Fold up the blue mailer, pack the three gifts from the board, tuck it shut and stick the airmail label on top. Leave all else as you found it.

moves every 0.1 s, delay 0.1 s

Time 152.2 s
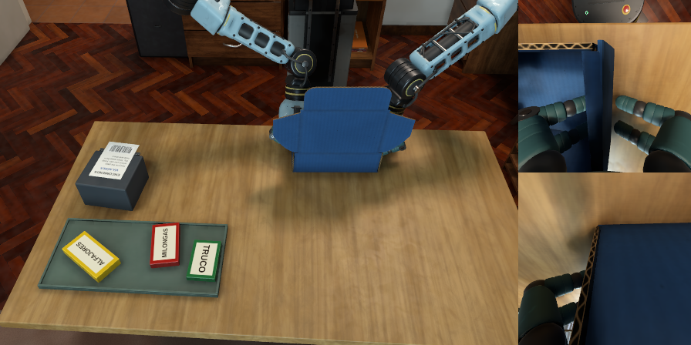C546 R516697453493589455600505493005t519489608i519510608m481511609r481489608e457605488 L565697452482598501598518496023t519520609i519481609m481480609r481520609e633605484

R499514501
R499514501
R499514501
hold
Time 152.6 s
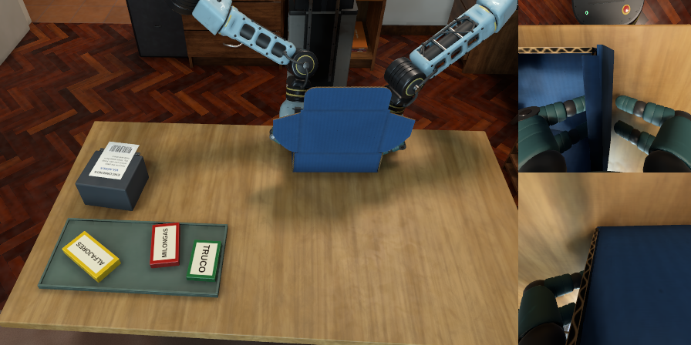C546 R516697453492590457600505493005t519489608i519510608m481510608r481489608e458605488 L565697452482598500598518496023t519520609i519481609m481480609r481520609e633605484

hold
hold
hold
R500503500
R501496500497499499500t500501499m500498499r500502499
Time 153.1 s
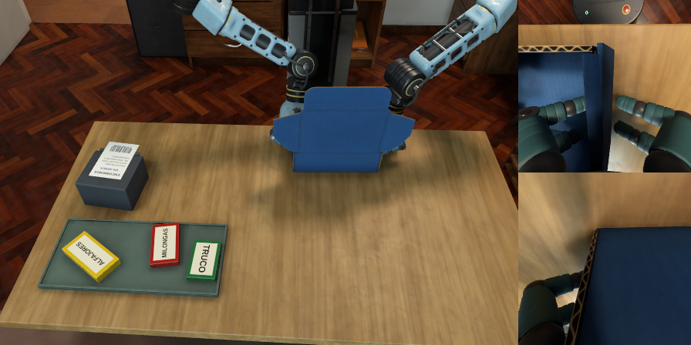C546 R516698454492590458600506493005t519489608i519510607m481510608r481489608e458606488 L565697452482598501598518496023t519520609i519481609m481480609r481520609e632605484

R501495500t500501500i500499500m500499500r500501500
Rt500499500i500501500m500501500r500499500
Rt500497499i500503499m500503499r500497499
R500498502498500500500t500495499i500505499m500505499r500495499
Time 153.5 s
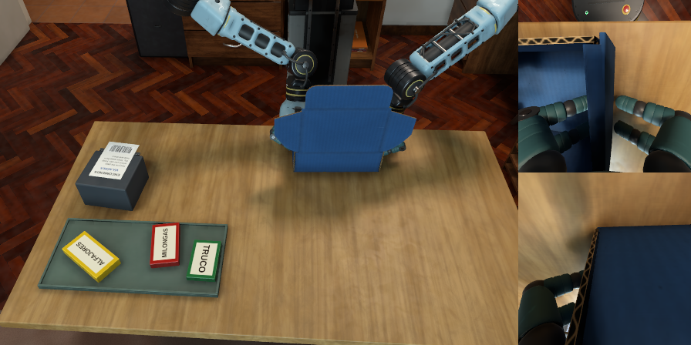C546 R516697453493590456600504494007t519487609i519511609m481512609r481488609e457605488 L565697452482598501598518496023t519520609i519481609m481480609r481520609e633605484

Rt500493500i500508500m500507500r500493500
Rt500495501i500506501
Rr500497501
hold
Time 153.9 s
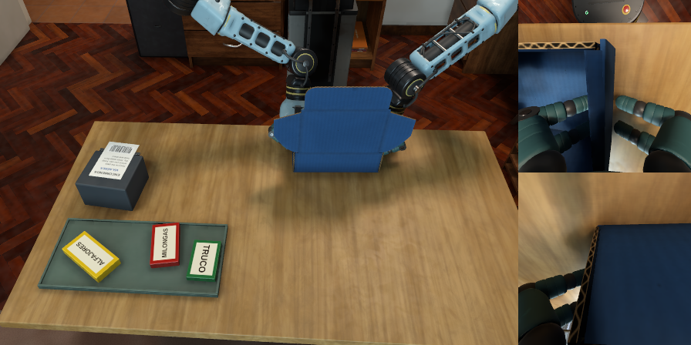C546 R516697453493589455600504494021t519481609i519518608m481518608r481482608e457605488 L565697452482598501598518496023t519520609i519481609m481480609r481520609e633605484

hold
R500499501505499496500i500501500r500499500 L501500502495499497500t500499499i500502499m500502499r500498499
R500499501510498493500 L502500502490499495500t500497498i500505498m500505498r500495498
R500498500514498491500 L502499502486498493500t500499499i500502499m500502499r500498499
R501498500515498490500 L501499502485498493500t500498499i500503498m500503498r500497498e496493497
